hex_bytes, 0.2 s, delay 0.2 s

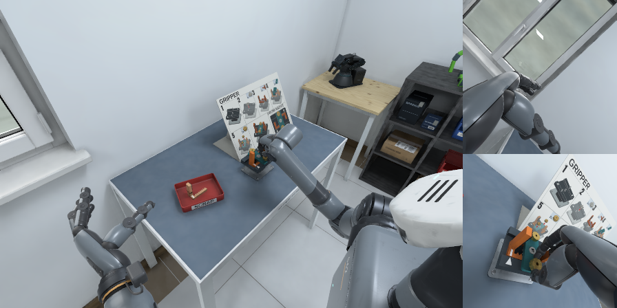R 142 685 781, 6 99 13, -44 -9 90, 9, tips 16 28 123, 25 62 124, 6 45 64, -14 43 56. L -219 378 299, 7 1 100, 99 15 -7, 96, tips 17 13 122, 29 -106 123, 6 -107 125, -18 -107 121. Camera 1582, 0 65 76, 100 0 0

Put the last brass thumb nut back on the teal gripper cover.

7EC8048048047AA7F7E457F27C280C80083680E800800800800800800800800800800800800000800800800800800800800800800800800800
